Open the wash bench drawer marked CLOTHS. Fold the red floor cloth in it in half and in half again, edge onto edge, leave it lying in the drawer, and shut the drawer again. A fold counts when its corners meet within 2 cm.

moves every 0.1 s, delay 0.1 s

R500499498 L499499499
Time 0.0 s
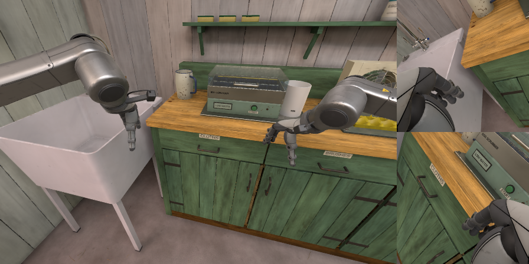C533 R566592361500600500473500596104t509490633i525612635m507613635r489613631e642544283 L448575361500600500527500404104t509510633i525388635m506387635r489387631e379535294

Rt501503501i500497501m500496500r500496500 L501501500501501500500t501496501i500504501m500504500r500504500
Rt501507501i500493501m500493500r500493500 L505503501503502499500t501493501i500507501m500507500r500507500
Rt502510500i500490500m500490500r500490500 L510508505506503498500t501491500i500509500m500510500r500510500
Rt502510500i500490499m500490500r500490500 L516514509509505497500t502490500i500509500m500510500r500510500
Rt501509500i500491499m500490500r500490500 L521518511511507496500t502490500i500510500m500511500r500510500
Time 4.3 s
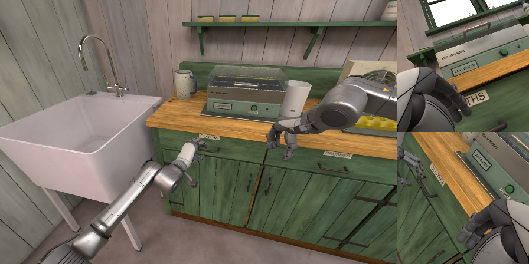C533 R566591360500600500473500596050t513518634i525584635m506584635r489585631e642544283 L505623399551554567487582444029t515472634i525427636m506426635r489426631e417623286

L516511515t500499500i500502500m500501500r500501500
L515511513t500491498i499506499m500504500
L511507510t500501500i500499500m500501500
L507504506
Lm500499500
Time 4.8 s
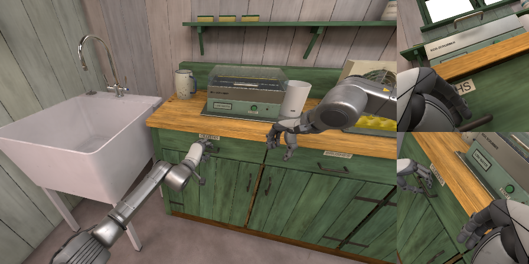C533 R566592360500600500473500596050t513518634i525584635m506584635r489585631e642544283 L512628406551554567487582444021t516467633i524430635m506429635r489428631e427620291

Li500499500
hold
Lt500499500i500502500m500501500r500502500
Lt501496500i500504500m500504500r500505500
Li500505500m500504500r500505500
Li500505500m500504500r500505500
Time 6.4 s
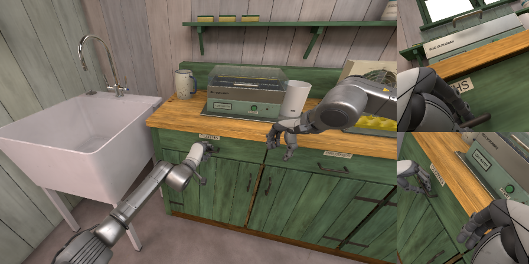C533 R566592360500600500473500596050t513518634i525584635m506584635r489585631e642544283 L513629406551554567487582444004t517461635i526440636m506442635r489445632e429620291

Lt503469486i496520491m500508496
Lt504468484i495522490m499508496
Lt503469485
L499496493501501500500t503469485i491523489r500501500
L498495488t503470485m500505498
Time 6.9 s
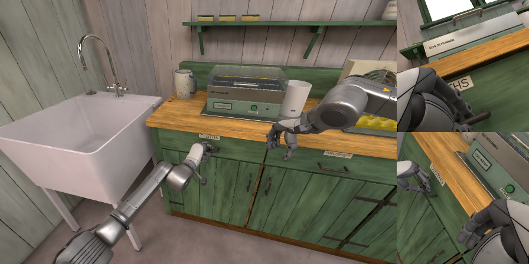C533 R566592360500600500473500596050t513518634i525584635m506584635r489585631e642543282 L513630406551554567487582443000t518456633i527441636m506446633r489447632e429620291

L495495478t503470485i493525487
L493495468t503471485i493526487
L491495458t503471485m500507496r500501499
L489495451t503471485e487531461
L488494446t502471485r500506497e488531457
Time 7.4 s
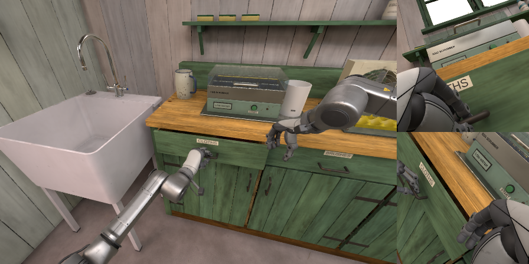C533 R566592360500600500473500596050t513518634i525584635m506584635r489585631e642543282 L509630393551554567487582444000t518455633i524440636m506445634r489447631e424628281

L488494444t502472485
L488495444t502471486m500506497r500504498
L488495444t502471486
L488494444t502471486
L489494444t502471485
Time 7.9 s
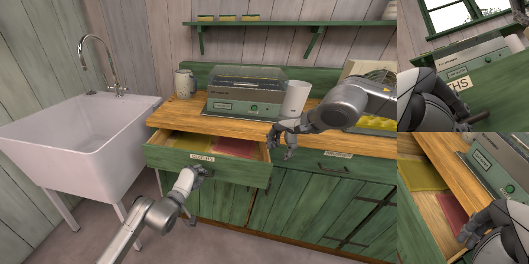C533 R566592360500600500473500596050t513518634i525584635m506584635r489585631e642543282 L503630366551554567487582444000t518456633i524441636m507446634r489449631e418643257

L489495444t502471485
L489495443t501471485
R500498497 L490495445t501471486
L491495448t501471486
L492494455t501471486
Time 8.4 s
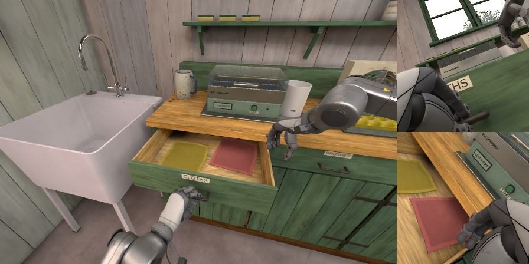C533 R566591360500600500473500596050t513518634i525584635m506584635r489585631e642544282 L496630340551554567487582444000t518456633i524441636m507446634r489449630e413650232

L494494462t501471486
L497495472t501471486r500502499
L499495481t501471485
L501495488t500471485
Lt500478490i497519492m499504498
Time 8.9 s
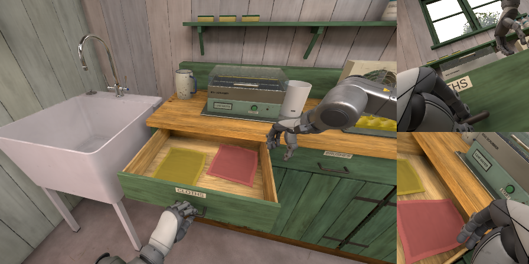C533 R566592360500600500473500596050t513518634i525584635m506584635r489585631e642544282 L493630327551554567487582444000t518456633i524441636m507446634r488449630e409650218

Lt500492497i499507497m500501499r500501500
Lt500501500i502500500m501500500r500499500
Li504499500m501499500
Lt500500499i501500500r500499499
Li500500499m499500499r500500499
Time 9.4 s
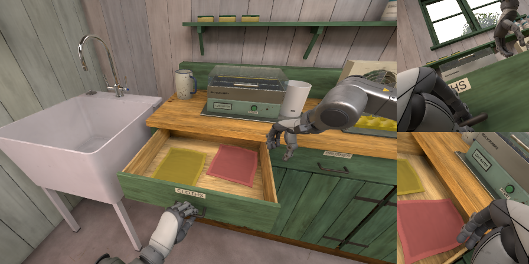C533 R566591360500600500473500596050t513518634i525584635m506584635r489585631e642544283 L494629327551554567487582444002t517459634i523438636m507443635r488447631e409650218

Lt500501499i500499499m499499498r500498499
Lt499505500i501494499m500492499r500494500
Lt498510500i501491499m500489499r500481501
Lt498513501i501489500m499486500r501484500
L499499499t499508501i501493500m500490501r501488499
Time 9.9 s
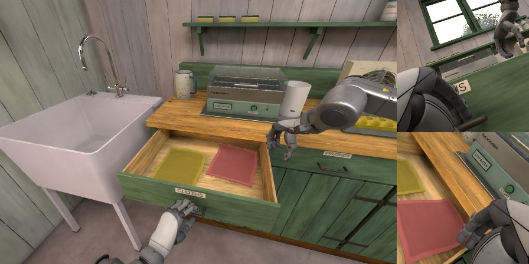C533 R566591360500600500473500596050t513518634i525584635m506584635r489585631e642544283 L494629326551554567487582444020t516467633i524431635m507433634r488432632e409650218

Li500498500m500496501r500496500
L499499498i500499500m500499501
L496496495t499503500i500496500m500497500r500496501
L493492491t499507500i500493500m500493500r500493500
L492491489t499508500i500492500m500491500r500491500
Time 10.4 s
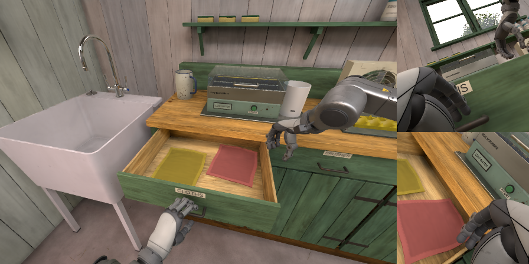C533 R566592360500600500473500596050t513518634i525584635m506584635r489585631e642544283 L493628325551554567487582444035t514475634i525423635m506424635r489423632e408650217

L493492490t499506500m500494500
L496495494
L498498497
hold
hold
R499498500500501500500 L500492499499500501500
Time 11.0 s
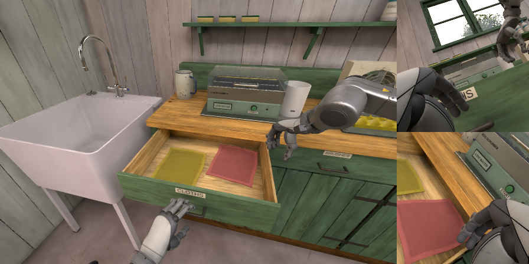C533 R566592360500600500473500596050t513518634i525584635m506584635r489585631e642544283 L490625322551554567487582444049t513482634i525417635m506416635r488416631e406649214

R498498502500502500500 L499484499498500501500
R496498504500504500500 L499471499497500502500
R494497506500506500500 L500458499495500503500e515504531
R492496510501508500500 L500451502492501504500e521502551
R491496512501510500500 L501450508490501506500e513492576
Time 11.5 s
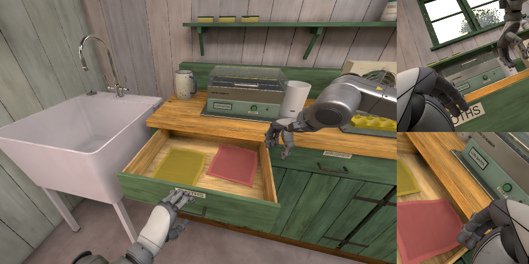C533 R565591363500600499479501598050t513518634i525584635m506584635r489585631e641545287 L490613322550559564484578440049t513482634i525417635m506416635r488416631e410650222

R490496513500511500500 L504462518488501508500e499476593
R488498512500511499500 L506477528486501509500e488461595
R486502508500511499500 L506489534484501509500e483451586
R486508502501511500500 L506494536484501509500e482446574
R486516494501510500500 L507496538485501509500e484442564
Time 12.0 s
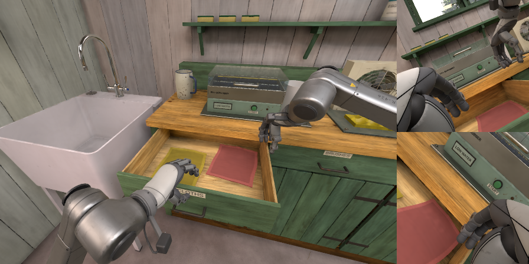C533 R559591369500600499499501600050t513518634i525584635m506584635r489585631e634555301 L493598333541579546473558423049t513482634i525417635m506416635r488416631e409635267

R486523486500508500500 L508497538485502509500e488440555
R488526482500505500500 L509500537485502509500e493441547
R490527480500503499500 L512504536485501509500e506451539
R491525480500503500500 L519513534485501509500e523468531
R491524481500502500500 L525523530486501508500e531479524
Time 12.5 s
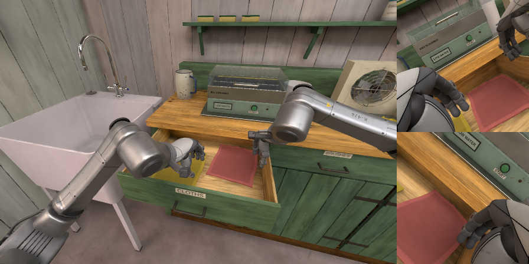C533 R553603363500600500512500599050t513518634i525584635m506584635r489585631e631563306 L498599353526595519463528411049t513482634i525417635m506416635r488416631e405605296

R492520484500501500500 L528530523488501507500e525477520
R493515487500501500500 L527530516491501505500e517472518
R496510490500501500500 L520523510495501503500e511476514
R497506494 L512515505497501501500e506483509
L506507501499500500500
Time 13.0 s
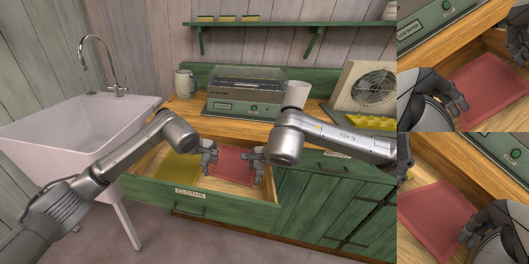C533 R549614355500600500516500599050t513518634i525584635m506584635r489585631e629569307 L510612364514599497459503409049t513482634i525417635m506416635r488416631e417590307

R499499498
L500500499
hold
hold
hold
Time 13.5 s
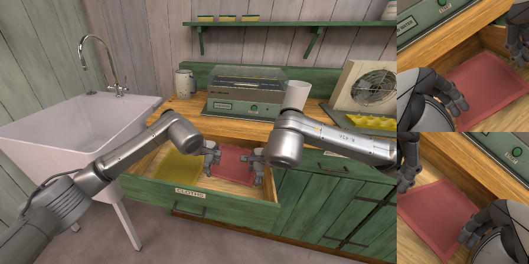C533 R549614355500600500516500599050t513518634i525584635m506584635r489585631e629570307 L512614364514599496460502409049t513482634i525417635m506416635r488416631e418588308

R500502504500501500500 L501502504e501493503
R502506510 L502506511e503487505
R504512520500502500500 L504512524e509485507
R506517529500503500500 L507517534e517487508
R508522535500503500500 L508521541500499500500
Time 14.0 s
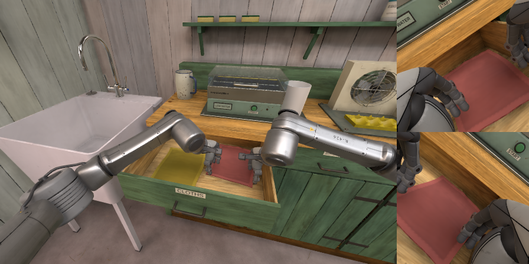C533 R550619362500600500518500598050t513518634i525584635m506584635r489585631e629572308 L514619372514599496459502409049t513482634i525417635m506416635r488416631e419583310

R509523537501503500500 L508522543
R507521531501503500500 L507521538
R505519522 L505519529502499499500
R502517513 L503517518e520498502
R501515505 L501516508
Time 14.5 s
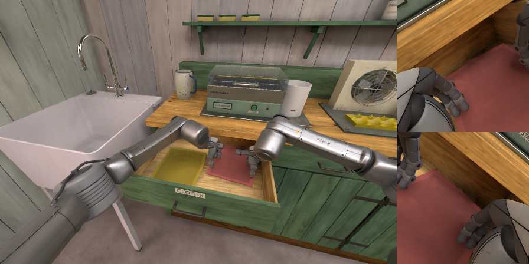C533 R554631378500600499522501598050t513518634i525584635m506584635r489585631e625579310 L518630392514599495460501408049t513482634i525417635m506416635r488416631e435582312

R500513501 L500513503501499500500
R499510499 L499512499
R499505496 L498506494
R498502491 L496502488
R496502485500499500500 L494503482500499500500
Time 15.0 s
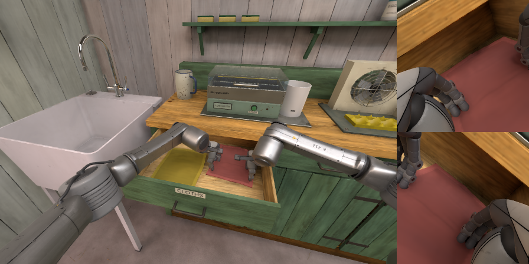C533 R554636378500600500522500598050t513518634i525584635m506584635r489585631e625582309 L518636392514599497461502408048t513481634i525417635m506416635r488416631e437583313

R494502480 L493503476500498500500
R493501477499498500500 L492502472500498500500t499504500
R493501476i500499500 L491502471499498500500
R493502475499498500500m500499500 L491503472499498500500t499505500
R493502475499498499500 L492503472499498500500t499505501m500501501
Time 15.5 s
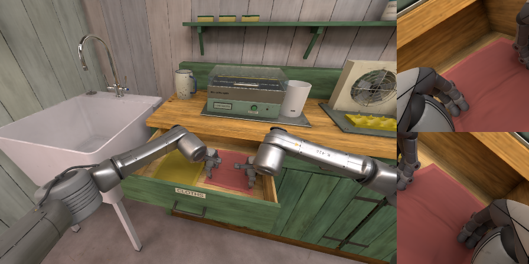C533 R551636368500600501520499598049t513519634i525584635m506584635r489585631e626581308 L514636380514599498464503407048t514480634i525417635m506416635r488416631e425584311

R494501476499498500500t500498500 L492502472
R494502478499498500500 L491502473499499501500t499505501m500502501e485508494
R495502482i500498500 L493503478499498501500t499505500m500502500e490507495
R496501487499499500500 L495503485
Rt500498500 L498503492
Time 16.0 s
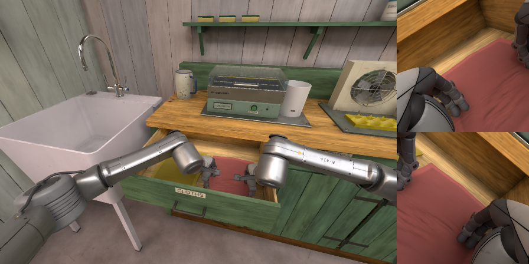C533 R548636358500600501517499599049t513518634i525584635m506584635r489585631e628582306 L511636368514599498467503406050t513482634i525417635m507416636r488416631e415587308

Rm500499501 L498502496
R500496498 L499497498
R500489498t500498501e500498501 L499490498
R500479498t500500501i501500500e500494502 L499479498
R500470498t500501500i500501500 L500470498t500498500m500499500
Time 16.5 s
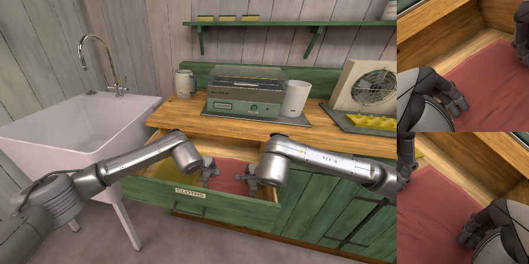C533 R548633356500600500516500599051t513516634i525582635m506583636r489585631e628581306 L510633366514599498467502406052t513486634i525417635m507417636r488416631e414585308

R501465497m500501499 L502465498t501497500
R502465497 L503465497
R503472498 L502472497
R501482498 L501482498t500499500e503495502
R500492498 L500491499e503499501
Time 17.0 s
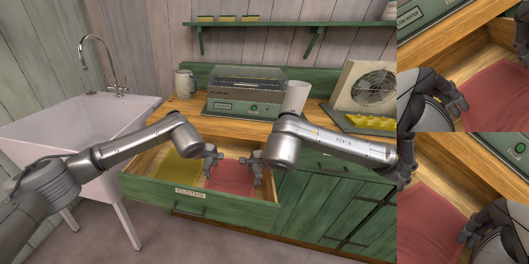C533 R549617356500600500516500599050t513518634i525583635m506584635r489585631e629571307 L511617366514599498467502405050t513483634i525417635m507416636r488416631e414576311

R500497499 L500498499
hold
R499499499
R499500500
R500504504500499499500 L501503503
R502509509500498498500 L503509510
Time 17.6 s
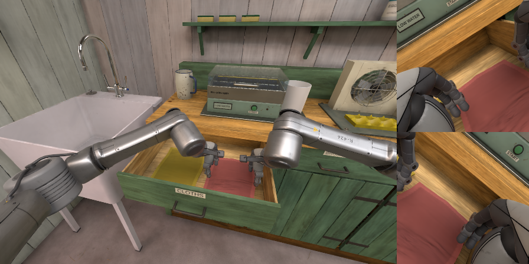C533 R549616356500600500516500599050t513518634i525583635m506584635r489585631e629570307 L511616365514599498467502406050t513482634i525417635m507416636r488416631e415576311

R505518518501497497500 L505518519500501500500
R507526525501497496500 L507526526
R506527523500497496500 L507528525501501499500
R504525517501497497500 L505525519501501499500
R503521509 L502520511
